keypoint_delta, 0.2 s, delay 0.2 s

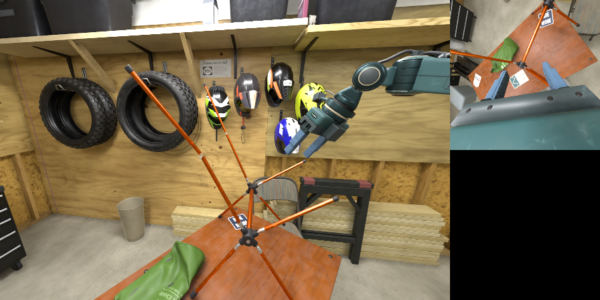R 209 127 468, -43 83 36, 86 25 44, 70. Camera 643, 0 25 97, 100 0 0

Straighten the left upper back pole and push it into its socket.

R417462521516476556462501461
